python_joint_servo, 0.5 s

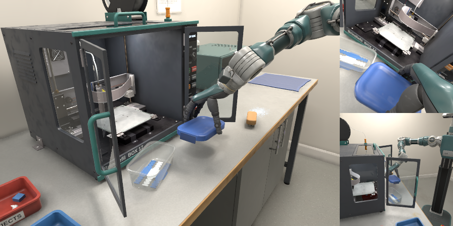R joints 22 86 -43 118 38 -59 90, 467 -398 95, 9 10 -99, 77 -63 1, 94, tips 16 -10 124, 21 99 125, 4 99 125, -13 99 121, -28 94 108. Torso joints 710. Camera 623 263 427, -8 -92 -39, -99 10 -2
arm.servo_j([0.391, 1.504, -0.751, 2.052, 0.664, -1.034, 1.565])
arm.gripper.move(0.094)
arm.move_thumb(0.016, -0.010, 0.124)
arm.move_index(0.021, 0.099, 0.125)
arm.move_middle(0.004, 0.099, 0.125)
arm.move_ring(-0.013, 0.099, 0.121)
arm.move_little(-0.028, 0.094, 0.108)
torso.move(0.710)

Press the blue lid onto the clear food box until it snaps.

arm.servo_j([0.566, 1.244, -0.689, 1.787, 0.823, -0.993, 1.178])
arm.gripper.move(0.079)
arm.move_thumb(0.014, 0.023, 0.128)
arm.move_index(0.021, 0.081, 0.127)
arm.move_middle(0.004, 0.088, 0.125)
arm.move_ring(-0.012, 0.094, 0.122)
arm.move_little(-0.028, 0.093, 0.108)
